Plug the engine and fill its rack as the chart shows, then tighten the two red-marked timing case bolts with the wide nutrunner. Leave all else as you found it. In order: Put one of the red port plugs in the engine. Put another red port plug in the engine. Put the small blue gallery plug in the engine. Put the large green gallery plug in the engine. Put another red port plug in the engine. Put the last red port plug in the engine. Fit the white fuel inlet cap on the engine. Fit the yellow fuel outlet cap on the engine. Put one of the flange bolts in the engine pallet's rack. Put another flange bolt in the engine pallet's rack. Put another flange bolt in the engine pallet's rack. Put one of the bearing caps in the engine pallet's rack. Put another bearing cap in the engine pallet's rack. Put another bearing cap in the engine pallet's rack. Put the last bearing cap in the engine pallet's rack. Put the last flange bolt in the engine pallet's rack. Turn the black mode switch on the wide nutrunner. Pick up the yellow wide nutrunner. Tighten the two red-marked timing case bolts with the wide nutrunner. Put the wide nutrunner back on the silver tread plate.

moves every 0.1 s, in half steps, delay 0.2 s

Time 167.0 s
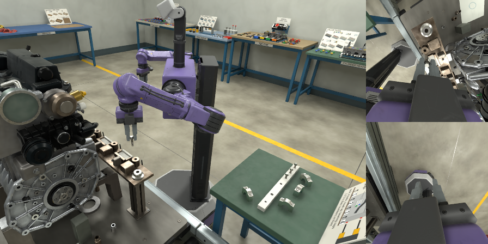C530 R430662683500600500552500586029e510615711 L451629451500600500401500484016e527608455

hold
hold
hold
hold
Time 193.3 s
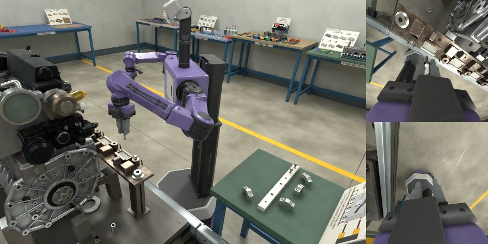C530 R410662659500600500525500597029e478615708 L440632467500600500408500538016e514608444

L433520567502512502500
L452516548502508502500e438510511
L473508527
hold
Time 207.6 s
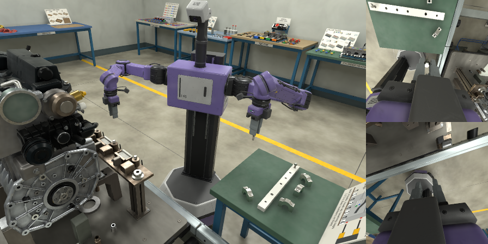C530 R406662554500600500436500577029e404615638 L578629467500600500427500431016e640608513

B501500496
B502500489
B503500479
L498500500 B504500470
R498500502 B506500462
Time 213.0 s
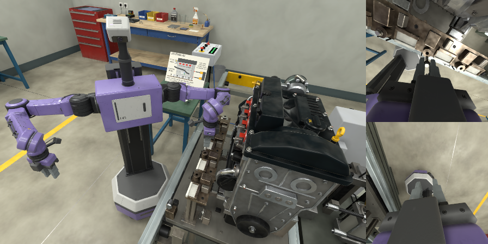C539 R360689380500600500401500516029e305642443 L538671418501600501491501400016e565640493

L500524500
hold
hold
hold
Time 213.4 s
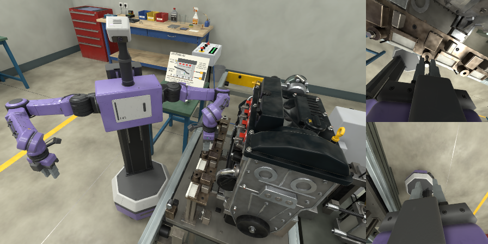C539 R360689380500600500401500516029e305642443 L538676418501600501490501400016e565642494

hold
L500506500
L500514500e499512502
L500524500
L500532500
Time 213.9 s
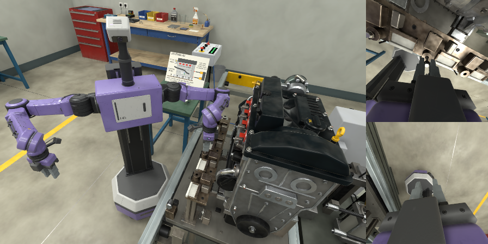C539 R360689380500600500401500516029e305642443 L538677418501600501490501400016e565642494

L500530500
L500526500
L499516502
L500508500499500502512
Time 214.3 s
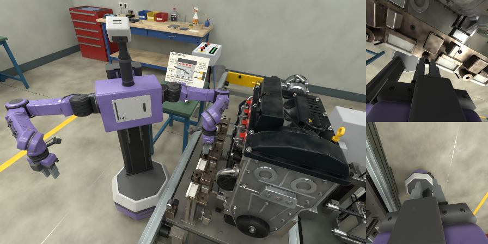C539 R360689380500600500401500516029e305643443 L538682418501600501490501400016e565644495

hold
hold
L500500500500500500500
hold
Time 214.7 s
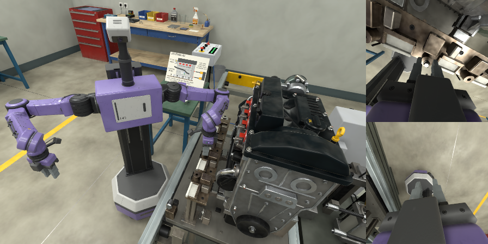C539 R360689380500600500401500516029e305643443 L538683418500600501490501400028e565644496

L500494500
L500484500
L500466500
L500452500
L500442500
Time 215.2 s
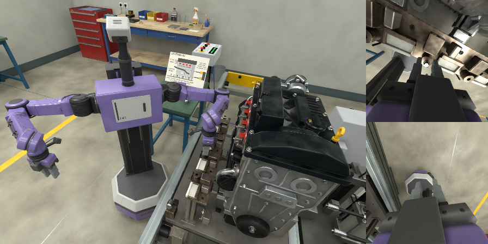C539 R360689380500600500401500516029e305643443 L538681418500600501490501400028e565644495

L500440500
L499448502
L499462502
L499476502
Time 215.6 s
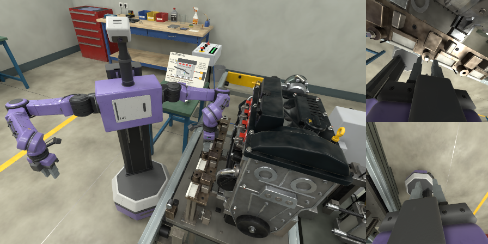C539 R360689380500600500401500516029e305643443 L538674418500600501491501400028e565641494

L500488500
hold
hold
hold
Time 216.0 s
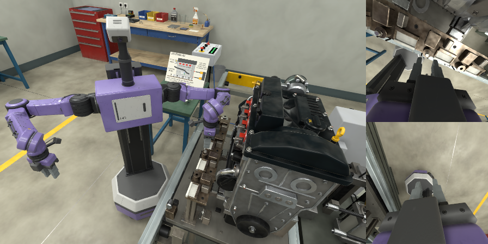C539 R360689380500600500401500516029e305643443 L538669418500600501490501400028e565640493

hold
B500500505
B500500514
B500500525
B500500536
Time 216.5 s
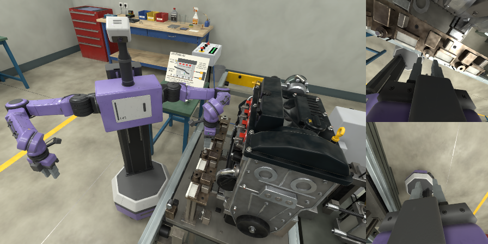C539 R362689379500600500401500515029e305643441 L539669420500600501492501400028e565640495

R503500499 B500500545
R503500499 L501500503 B500500554
L501500503 B500500561
B500500569
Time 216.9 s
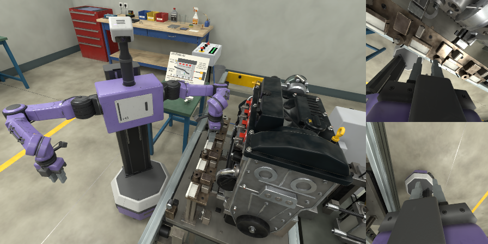C539 R376689372500600500400500503029e313643426 L547669434500600501504501400028e563640512

R502498501 L501500503 B500500574
B500500579
B500500582
R502500501 B500500585
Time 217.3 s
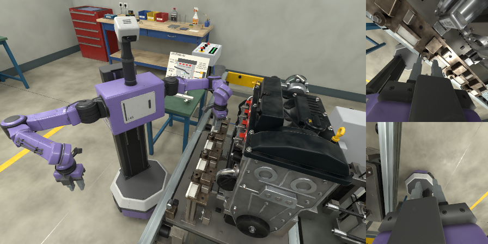C539 R402689364500600500402500482029e329642404 L556669460500600501525501403028e556640540

B500500585
B501500584
B501500582
L500500500 B500500580
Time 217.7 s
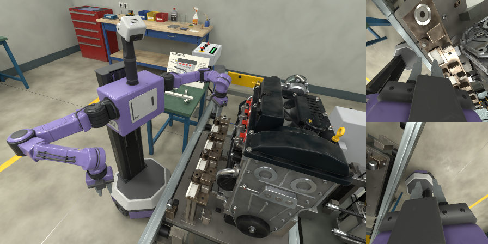C539 R434689361500600500409500459029e353642382 L560669492500600501547501412028e540640569

B500500575
B500500569
R498500499 B500500561
B500500553
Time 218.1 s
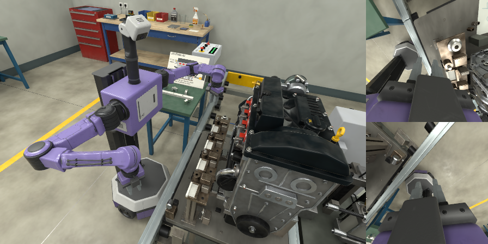C539 R459689365500600500419500442029e373642371 L558669518500600500564501423028e526640587

B500500544
R498500499 L501500498 B500500536
B500500526
R498500499 L501500498 B500500515
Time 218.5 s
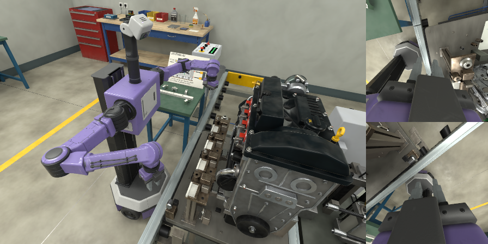C539 R479689372500600500429500430029e395642363 L552669538499600500575501434028e506640603

R496500499 L501500496
hold
hold
hold
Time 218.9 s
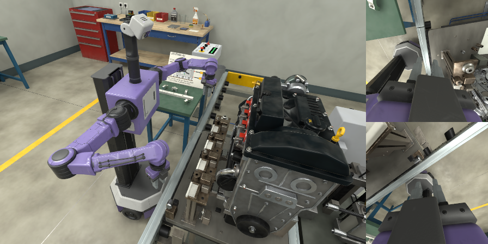C539 R482689373500600500431500428029e399642362 L551669541499600500577501436028e504640605

hold
L508502501501494498500
L517504500504486495500
L533508497506472489500
L547512498510458484500
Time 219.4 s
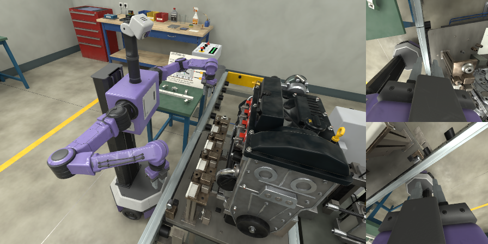C539 R481689373500600500431500428029e398643362 L552669541500600501578500438028e504640605

L562518499510444478500
L569520503509434474500
L568524511506428470500
L565526521503424467534
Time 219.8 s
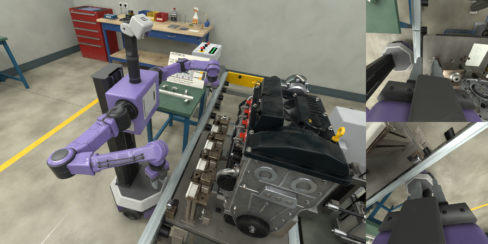C539 R481689373500600500431500428029e398643362 L560671540509599507592495460028e508641601

L554528534499424468500e495526502
L544528545494424468540
L531530562488424468517
L520532575485424469500
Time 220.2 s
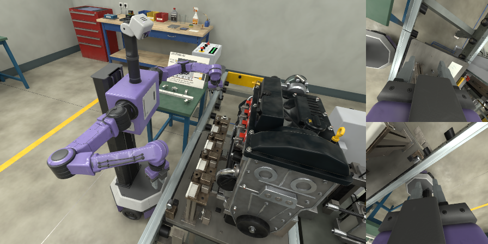C539 R481689373500600500431500428029e398643362 L569675544519597513598481495075e509643601

L506532591480424472500
L495534604477424475500
L482534619474426478500
L471536632472426482500
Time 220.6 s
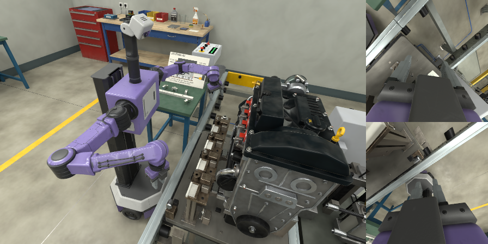C539 R481689373500600500431500428029e398642362 L571681558529594515585467541079e498645609

L460536643473426486500
L450536648472426490500
L440536653470428494500
L433536654472428496500
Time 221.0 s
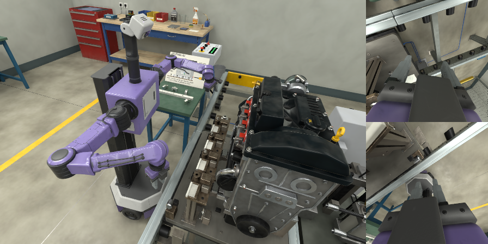C539 R481689373500600500431500428029e398642362 L567686576532594514562468571079e484639616

L425536654473428499500
L417536651475428500500
L410536648476428502500
L405536644477428505500
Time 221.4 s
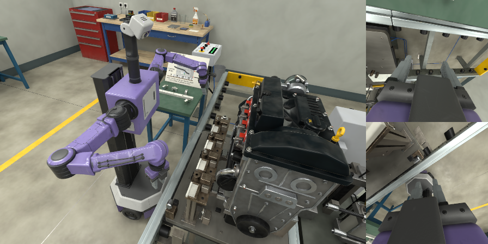C539 R481689373500600500431500428029e398642362 L555693603528595512524481595079e460628619

L397534642478428507500
L391536635478426509500
L384536631480424510500e433494485
L378536623481422510500e442492484
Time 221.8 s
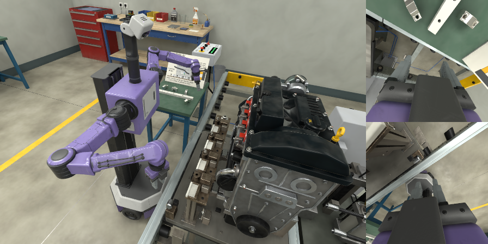C539 R481689373500600500431500428029e398642362 L539698625521597509486494599079e446627617

L373536614483422513500e448492484
L367536606485420514500e453494483
L365536594485420514500e459498485
L362534585486420514500e463492485
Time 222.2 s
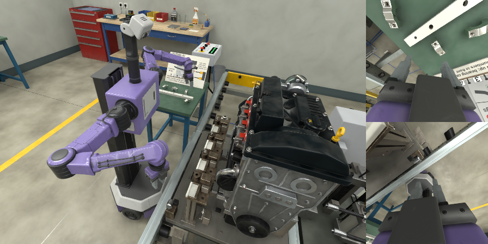C539 R481689373500600500431500428029e398642362 L520704644512599506446502584079e437626615

L371532571489426513500e469488485
L384528559491434514500e477488488
L411522543492448510500e484496492
L434514530495462509500e489496494
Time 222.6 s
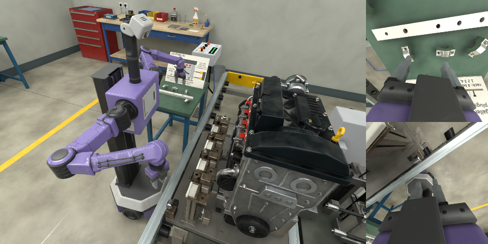C539 R481689373500600500431500428029e398643362 L500709656504600502417502555079e432625612

L462508516
hold
hold
hold
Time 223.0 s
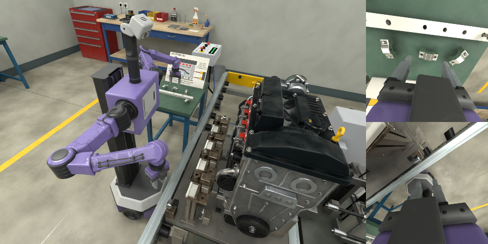C539 R481689373500600500431500428029e398643362 L491711660500600500409500541079e430624612

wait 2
L500514500
L500530500
L500552500500502500500
L500564500
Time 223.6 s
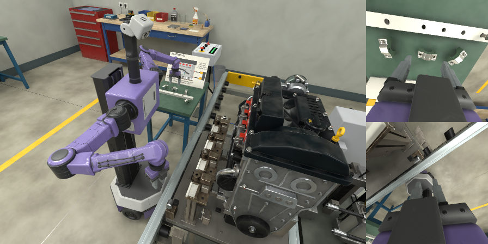C539 R481689373500600500431500428029e398643362 L491712660500600500409500541079e430624612

L500564500
L500554500
L500538500
L500526500
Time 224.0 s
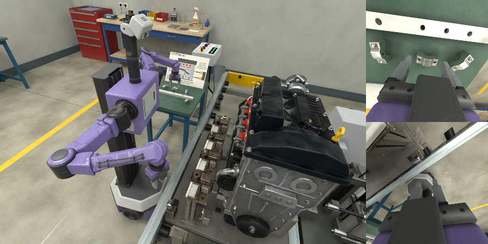C539 R481689373500600500431500428029e398643362 L491721660500600500409500541079e432629614

hold
L500508500
hold
hold
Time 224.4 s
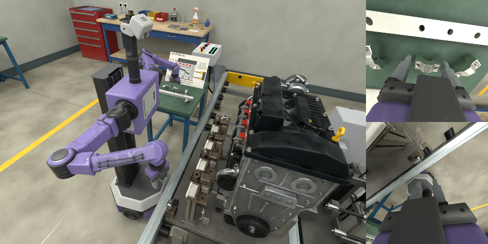C539 R481689373500600500431500428029e398643362 L491726660500600500409500541079e433631614

hold
L500500500500500500460
L500500500500500500460
L500500500500500500460
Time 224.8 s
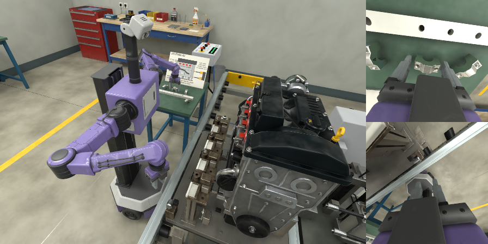C539 R481689373500600500431500428029e398643362 L491726660500600500409500541064e433631614

L500500500500500500490
L500500500500500500490
L500500500500500500490
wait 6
L498500499
hold
hold
L498488499
L500476500
L501452498
L503432492500498500500
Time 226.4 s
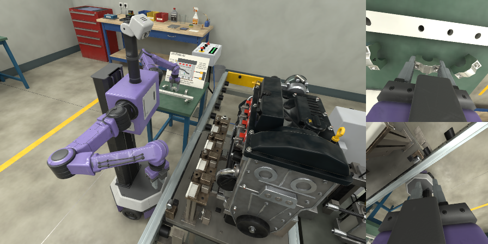C539 R481689373500600500431500428029e398643362 L491725660500600500409500541059e433630614

L510414478500494500500
L518408455500488500500e479452480
L529412423500480500500e476450477
L537420394499474502500e477452475
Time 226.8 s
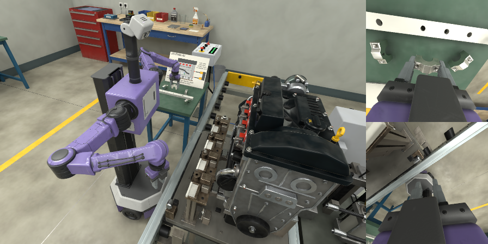C539 R481689373500600500431500428029e398643362 L491717659500600500409500541059e430627612

L548430369497468501500e480462478
L552438353497464501500
L555444343498462499500
L556446342500460500500
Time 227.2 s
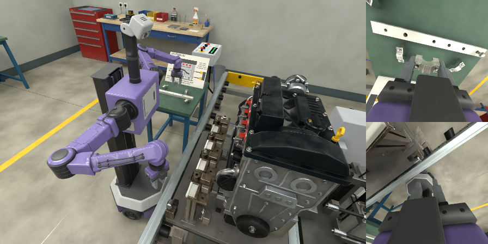C539 R481689373500600500431500428029e398643362 L497704645500600501404499529059e427620609

L557448340500460500500e513494505
L557450340498460499500e527500514
L557452340498460499500e541508523
L557454340498460499500e557514531
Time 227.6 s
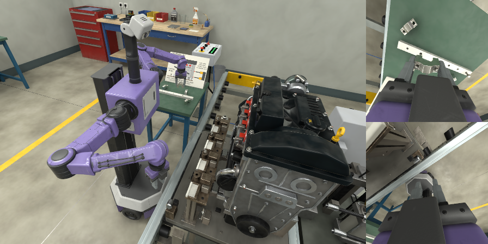C539 R481689373500600500431500428029e398643362 L507694618500600501400500506059e427617608

L556456342498460499500e576522537
L556458342498460499500e598526541
L558460342498462499500e621534543
L557462344498462499500e641544539
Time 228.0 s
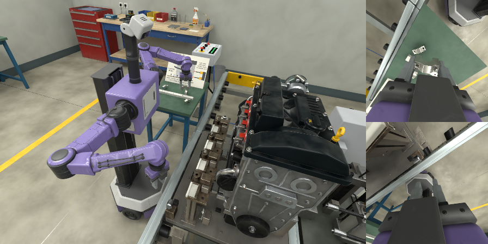C539 R481689373500600500431500428029e398643362 L516687593500600501401500484059e437620613

L557464344498462499500e663562532
L555466345497460501500e683582518
L555468345498462499500e694590496
L553468349498462499500e698588468
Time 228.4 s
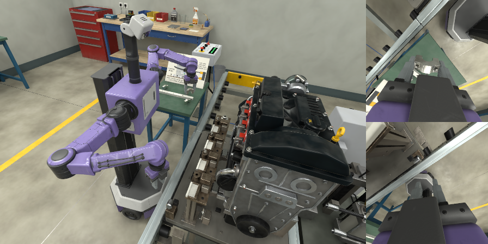C539 R481689373500600500431500428029e398643362 L523682572500600501406500467059e454625618

Re501500498 L553470351498464499500e692572443
L553472351498464499500e682560422
L553474351498464499500e671544399
L553476349501464498500e658530384
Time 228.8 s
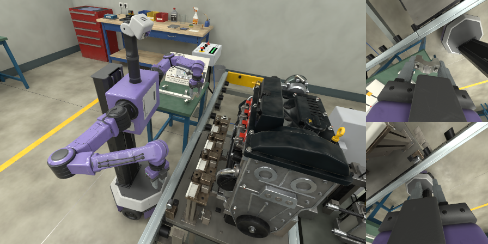C539 R481689373500600500431500428029e398643362 L533676546499600500416499446059e492641612

L555476345501462498500e640516373
L557478340501460498500e625508362
L558480336498460499500e608506349
L559482334498460499500
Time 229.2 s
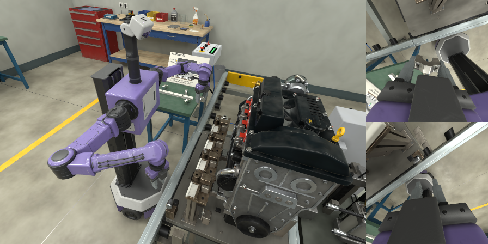C539 R481689373500600500431500428029e398643362 L542672523499600501429500430059e516644593

L559482334498460499500
L558486336499460497500
L554488347499462497500
L548490364499466497500
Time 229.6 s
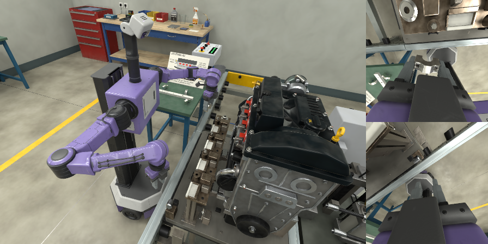C539 R481689373500600500431500428029e398642362 L550670500499600500444500417059e527644575

L538494397499474497500
L528496427499482497500
L517498459
L509500480498496499500
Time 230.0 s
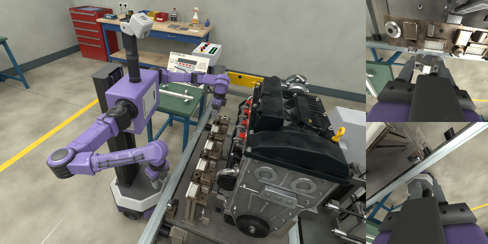C539 R481689373500600500431500428029e398642362 L558668476499600501462500407059e532643548

hold
hold
hold
hold
